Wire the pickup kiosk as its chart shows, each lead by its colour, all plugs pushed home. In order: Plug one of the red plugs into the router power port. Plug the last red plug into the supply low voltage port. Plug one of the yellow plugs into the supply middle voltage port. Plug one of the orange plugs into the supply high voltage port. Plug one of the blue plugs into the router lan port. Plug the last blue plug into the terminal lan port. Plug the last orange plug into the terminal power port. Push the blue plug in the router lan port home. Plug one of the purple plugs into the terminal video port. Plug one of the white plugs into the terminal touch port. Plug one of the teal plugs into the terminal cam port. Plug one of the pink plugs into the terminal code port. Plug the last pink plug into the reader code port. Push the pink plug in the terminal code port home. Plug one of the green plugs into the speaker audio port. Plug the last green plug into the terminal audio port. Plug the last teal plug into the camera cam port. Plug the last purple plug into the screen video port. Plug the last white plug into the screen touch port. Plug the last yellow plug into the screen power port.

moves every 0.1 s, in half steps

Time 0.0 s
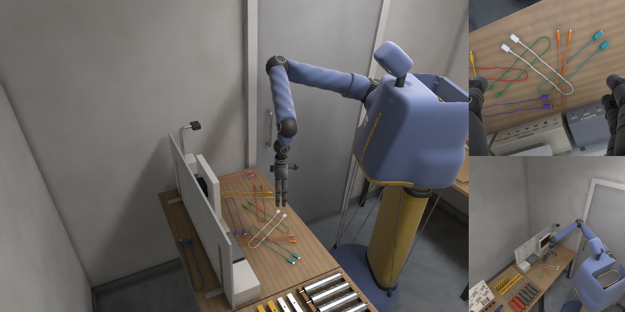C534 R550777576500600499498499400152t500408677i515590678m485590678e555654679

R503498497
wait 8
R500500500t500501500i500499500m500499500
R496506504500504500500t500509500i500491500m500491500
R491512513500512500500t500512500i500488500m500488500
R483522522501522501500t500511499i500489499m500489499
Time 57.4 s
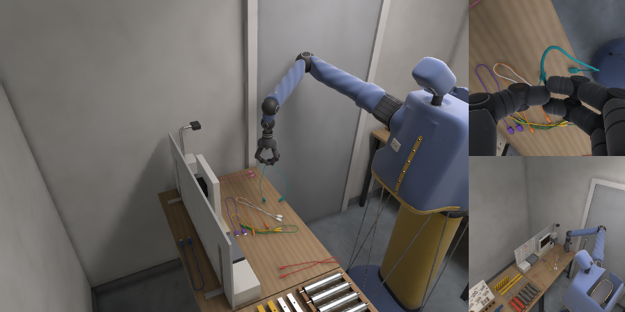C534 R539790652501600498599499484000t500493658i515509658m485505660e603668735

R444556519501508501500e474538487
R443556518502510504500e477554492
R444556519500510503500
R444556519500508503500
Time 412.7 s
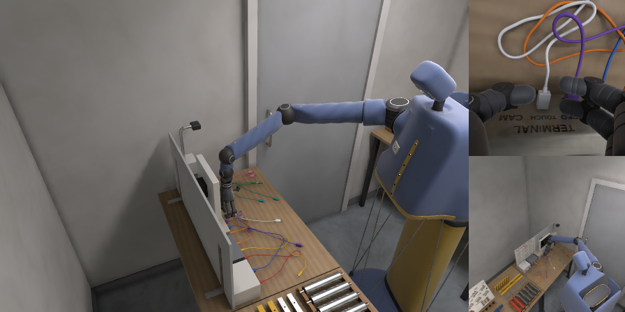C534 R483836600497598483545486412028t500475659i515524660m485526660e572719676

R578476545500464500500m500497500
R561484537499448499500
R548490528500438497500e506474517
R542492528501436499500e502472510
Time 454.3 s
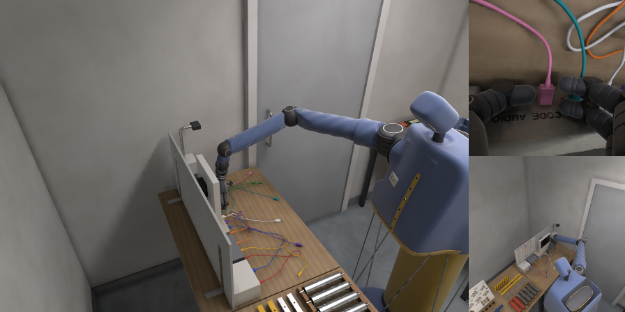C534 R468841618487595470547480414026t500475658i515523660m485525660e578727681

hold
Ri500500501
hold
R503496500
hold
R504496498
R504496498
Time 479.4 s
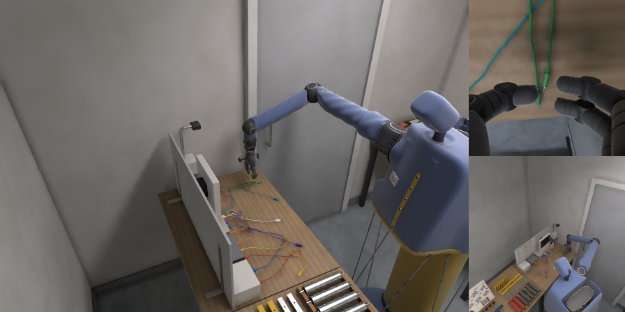C534 R521833684505600504475498597020t500478658i515520660m485520660e613705709

hold
hold
R503506500t500501500
R504518501i500499500m500499500
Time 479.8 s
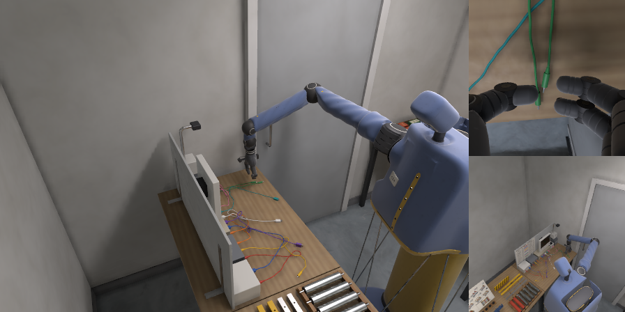C534 R520834684505600504475498597019t500478658i515520660m485520660e613705709

R503536503499502501500
R504550504496504502500
R504552504
R503546503497502500500
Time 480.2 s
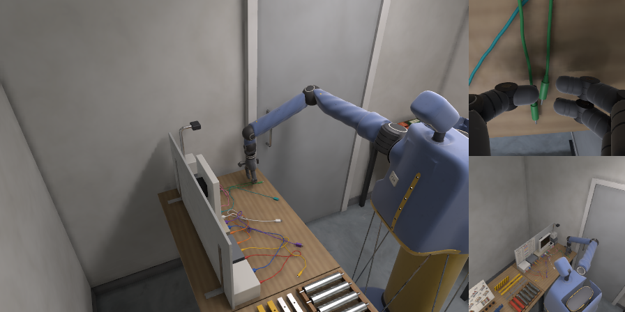C534 R521845685505600502477500597018t500479658i515520660m485519660e611708708

R501532499
R501520499
R503508503
R502502507
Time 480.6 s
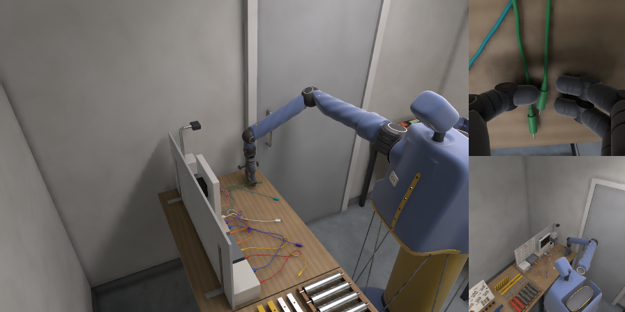C534 R521849686505600501478500597018t500479658i515520660m485519660e610710707

R502500510
R502502510e493498496
R502502507t500500501
hold
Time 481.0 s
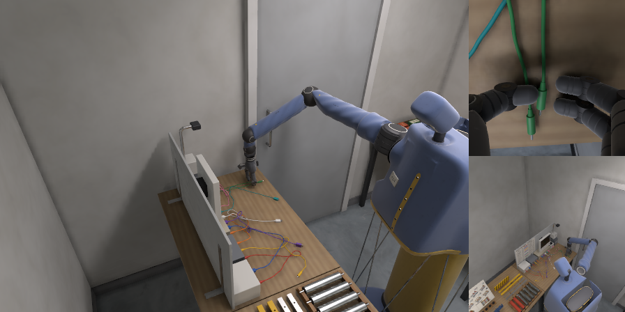C534 R520849687505600501477501597019t500478658i515520660m485519660e610709707

Rt500501501
hold
Rt500500501i500496500m500496500
Ri500495500
Ri500495500m500496500
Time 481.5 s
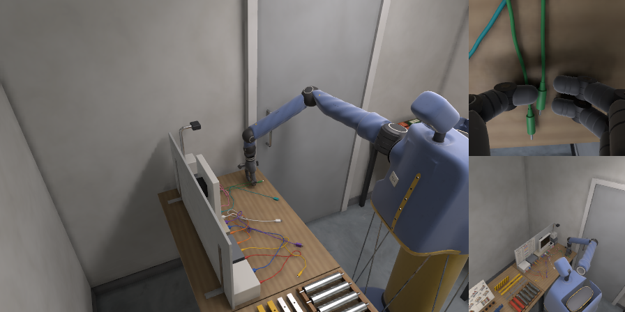C534 R520849687505600500477501597016t500478658i515516660m485516660e610709707

Ri500495500m500496500
Ri500495500m500496500
Ri500495500m500496500
Ri500495500m500496500
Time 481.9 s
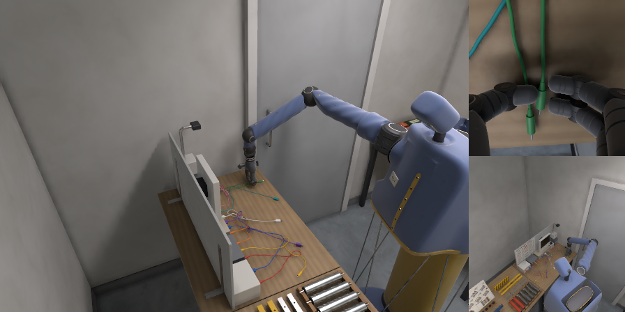C534 R520849687505600500477501597011t500478658i515511660m485512660e610709707

Ri500495500m500496500
Ri500495500m500496500
Ri500495500m500495500
Ri500496500m500495500
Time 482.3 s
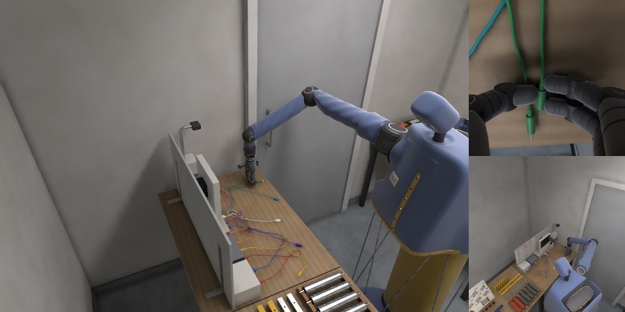C534 R520849687505600500477501597005t500478658i515505660m485507660e610709707

Ri500499500m500499500
Rt500506499i500498499m500498499
Rt500507498i500497498
hold
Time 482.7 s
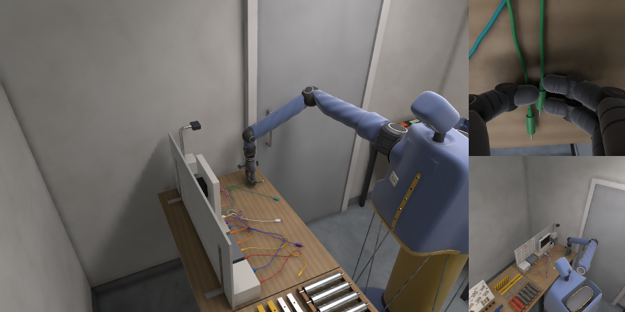C534 R520849687505600500477501597004t500479659i515504660m485506660e610709707

hold
hold
hold
hold
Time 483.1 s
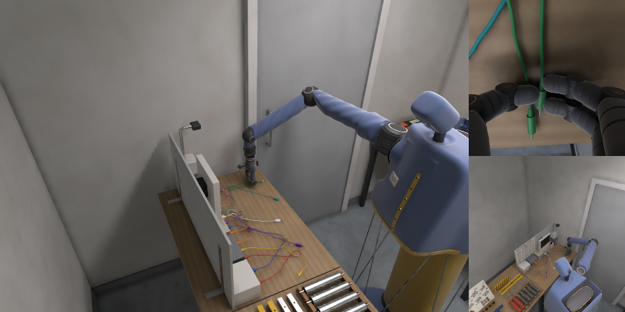C534 R520849687505600500477501597003t500479658i515504660m485506660e610709707

R501502501i500498499
R501504501t500504499i500504499m500503499
Rt500501500i500511500m500509500
Rt500500501i500513500m500512500
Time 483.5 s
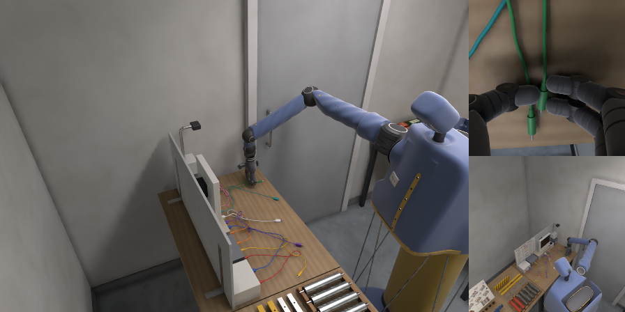C534 R520850687505600500477501597006t500480658i515508660m485510660e609709707

Ri500511500
Ri500508500
hold
Ri500501500
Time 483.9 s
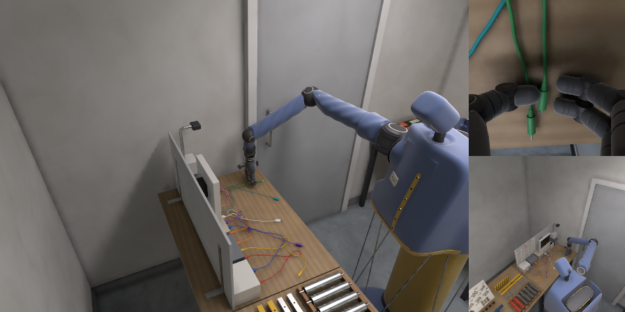C534 R520850687505600500477501597017t500480658i515520660m485519660e610709707

Rt500499502
hold
Ri500498500m500498500
Rt500500501i500496501m500495500
